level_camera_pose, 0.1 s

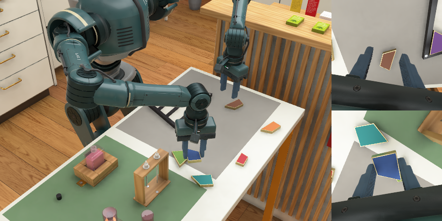R 86 833 864, 0 100 -1, -99 -1 -14, 40. L 226 806 1153, 0 100 0, -59 0 81, 48. Base. Camera 911, 0 61 79, 100 0 0
R521708466500600499401499486040 L557701538500600500441500581048 B500500500

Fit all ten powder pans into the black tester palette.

R522708482499600500400499501032 L568697530500600499449501586048
